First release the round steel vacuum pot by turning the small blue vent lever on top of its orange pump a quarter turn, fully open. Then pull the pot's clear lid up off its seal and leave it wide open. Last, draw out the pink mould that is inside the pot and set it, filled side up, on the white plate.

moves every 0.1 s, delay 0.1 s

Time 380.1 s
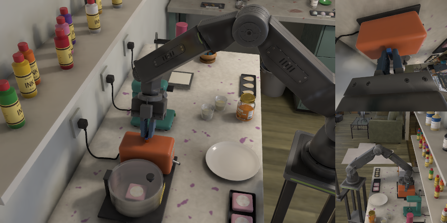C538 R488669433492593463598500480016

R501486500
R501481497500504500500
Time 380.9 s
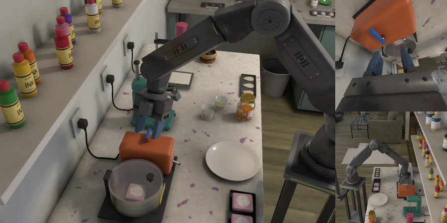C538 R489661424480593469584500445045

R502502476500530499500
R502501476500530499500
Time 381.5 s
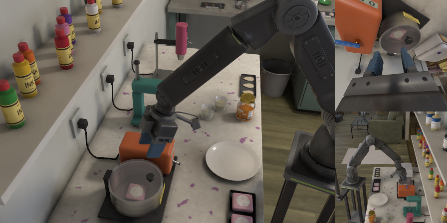C538 R490662410467593487536499407045

R502501484500521499500
R502501486500519499500
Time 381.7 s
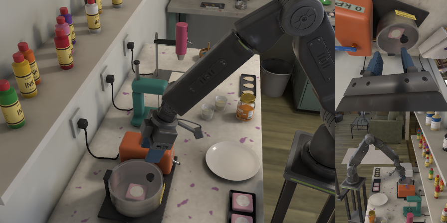C538 R491662406466594492521499402045

R502501487500518500500
R502501487500518500500
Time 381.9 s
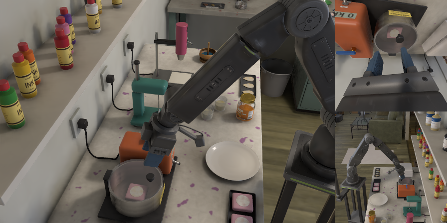C538 R491662403466594497508500400045

R502501487500517500500
R500506488500515500500
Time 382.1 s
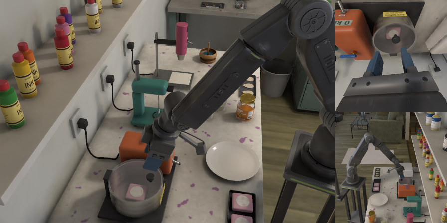C538 R492663400465594501496500400045

R498513491500513500500
R494522496500509499500
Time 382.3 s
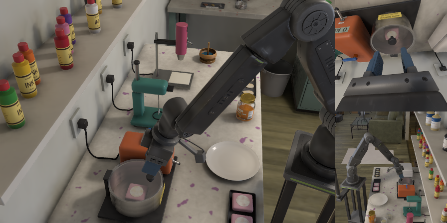C538 R492664398466594505486500401045

R491526500
R492522501
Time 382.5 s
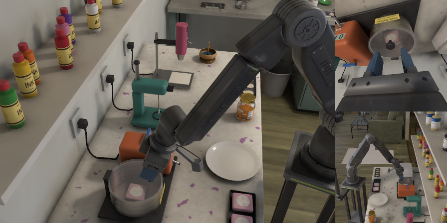C538 R490669397467594507480500402045

R495515501
R498507501
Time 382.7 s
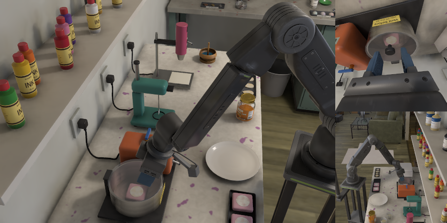C538 R489673397467594507480500402045

hold
hold
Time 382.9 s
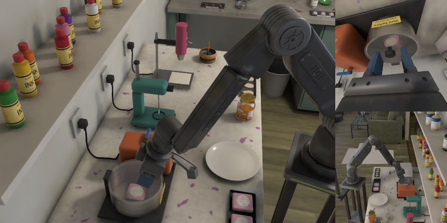C538 R488675398467594507480500402045

hold
hold
R500500500500500500472
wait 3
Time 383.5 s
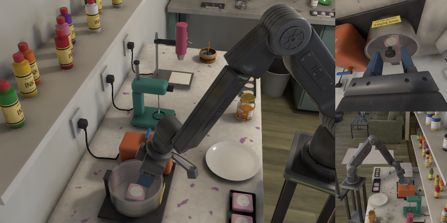C538 R488674398467594507480500402045

hold
hold
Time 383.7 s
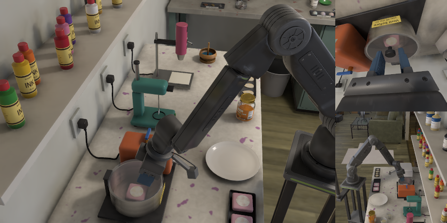C538 R488674398467594507480500402030

hold
hold
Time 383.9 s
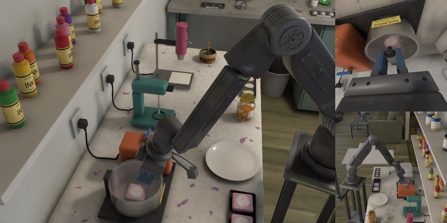C538 R488674398467594507480500402022

R499498500
R499495500500500500493
R498490500500500501504
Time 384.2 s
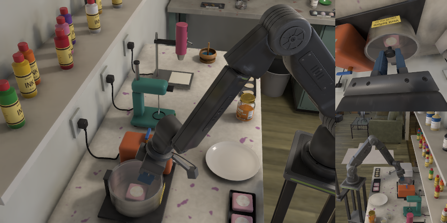C538 R488674398467594507480500402022

R496485500
R493479501
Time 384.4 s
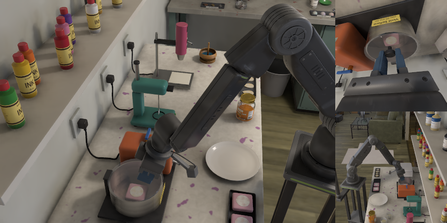C538 R488673398467594507480500402022

R489473502
R484468503
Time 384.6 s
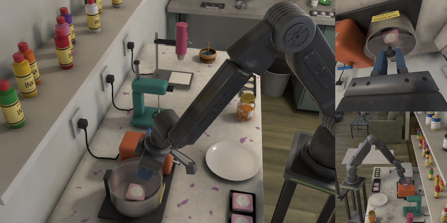C538 R487670398467594507480500402023

R479468504
R474469505501500503500
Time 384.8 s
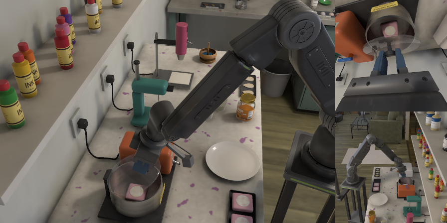C538 R484663398468594506480500402023

R470472505500499504500
R467476506501500504500
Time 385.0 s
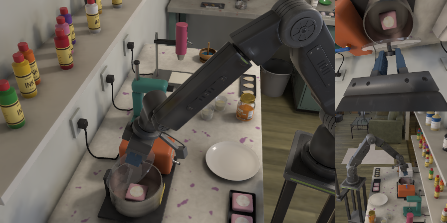C538 R480657399467594507481500402023

R465481507501501504500
R467486506
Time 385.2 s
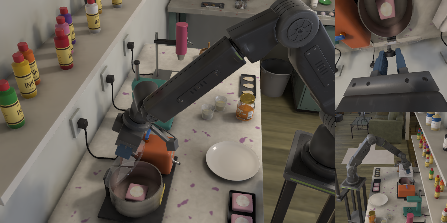C538 R473652400465594506481499402023

R471491505501500503500
R478495504
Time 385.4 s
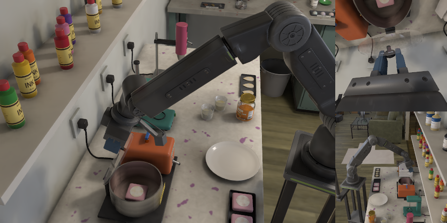C538 R467649402464593507480500402023

R485497503
R491499501500500502500
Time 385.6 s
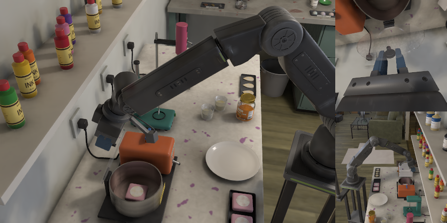C538 R462648403463593507481500402023

hold
hold
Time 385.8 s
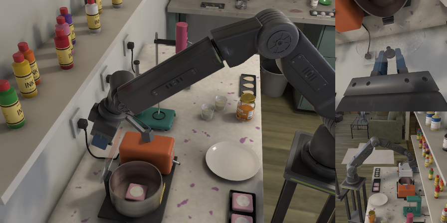C538 R460647403463593507481500402022

hold
R500499500500500500540
R500499500500500500540
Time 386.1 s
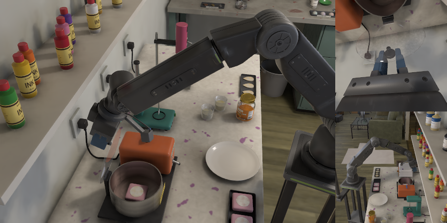C538 R460647403462592507481500402022

R501498500500500500540
R501497500500500501540
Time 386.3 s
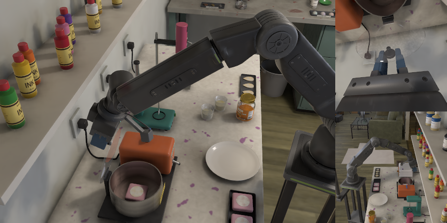C538 R460647403463592507481500402022

R502493500501500502540
R504487499501500505536
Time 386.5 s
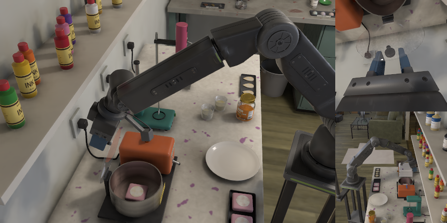C538 R460646403462592507481500402040

R507478498501500508500
R512475498502500510500
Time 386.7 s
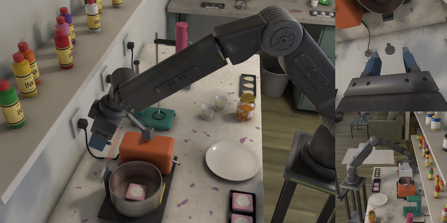C538 R461644403459591508481500402058

R521486496502500509500
R529502494501500506500
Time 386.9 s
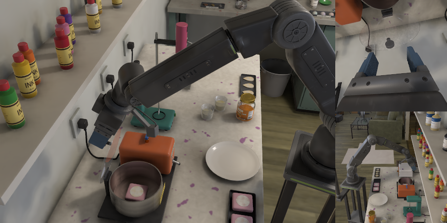C538 R463638403453588509481500402076

R532514494501500504500
R527519495
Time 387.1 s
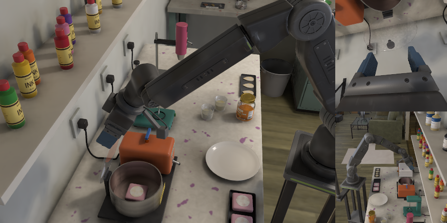C538 R469638401449585510481500402076

R512524497500500501500
R495524500
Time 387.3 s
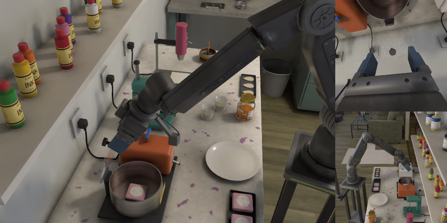C538 R475642400447584511481500402076

R482517504
R475505505
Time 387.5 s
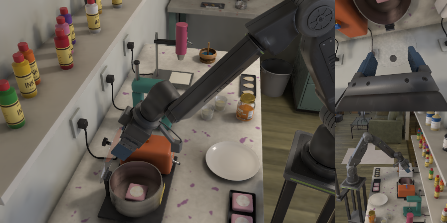C538 R474647400447584511481500402076

R474500506
R475498505
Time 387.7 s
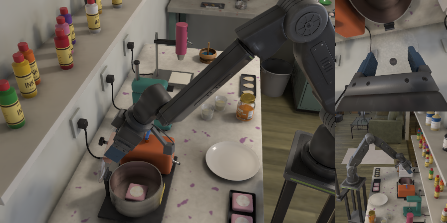C538 R469649401447584510481500402076

R480499504
R486500503
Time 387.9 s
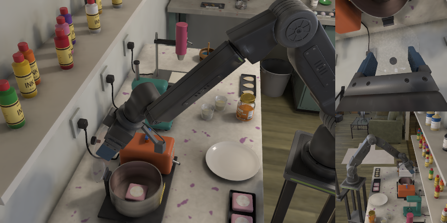C538 R464649402447584510481500402076

hold
R498500500
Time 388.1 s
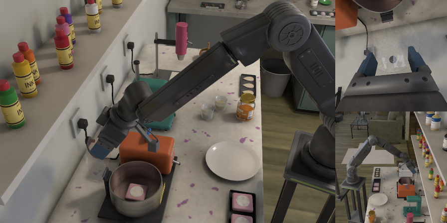C538 R461649403447584510481500402076

hold
hold
R500500500
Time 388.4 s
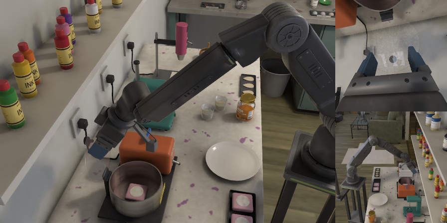C538 R460649403447584511481500402076

R502501500500500499500
R505503500499500497500
R512507498499500493500
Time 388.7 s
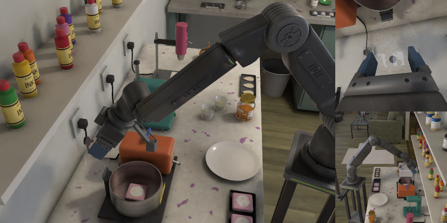C538 R461649403447584511481500402076

R519511496498501489500
R526515494497500485500
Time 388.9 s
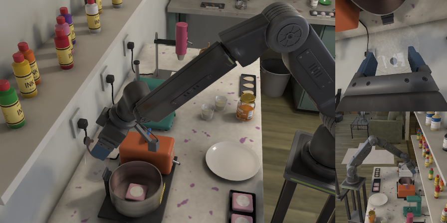C538 R463650403451586510480500402076

R530518494496500483500
R530522494496500481500
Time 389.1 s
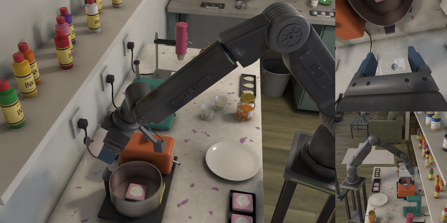C538 R468653402460591508480500402076

R527528495496500481500
R521533496496500482500
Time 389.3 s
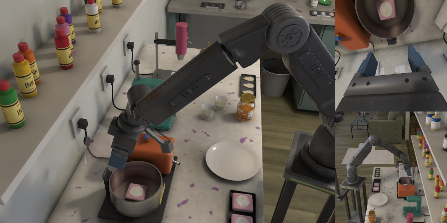C538 R474657400472596505480500402076

R514537497497501483500
R508533498498501486500
